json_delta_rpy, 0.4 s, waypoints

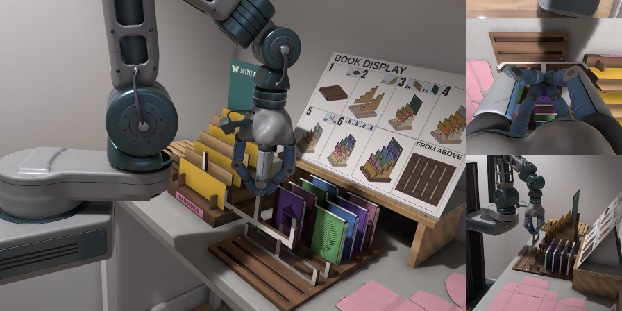R 427 -131 164, 1 -1 -100, 58 81 0, 6, tips 0 -13 156, 12 0 156, 0 12 157, -14 0 157. Base. Camera 2 -690 492, 50 79 -36, 86 -51 8

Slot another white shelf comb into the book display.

{"arm": {"position": {"x": 14.8, "y": 135.0, "z": 90.6}, "rotation": {"roll": 0.4, "pitch": -0.1, "yaw": -0.6}, "grip": 0.00, "thumb": {"thumb_x": 0.0, "thumb_y": 21.9, "thumb_z": -14.6}, "index": {"index_x": -32.9, "index_y": 0.0, "index_z": -25.0}, "middle": {"middle_x": 0.0, "middle_y": -33.8, "middle_z": -26.1}, "ring": {"ring_x": 34.3, "ring_y": 0.0, "ring_z": -25.5}}}
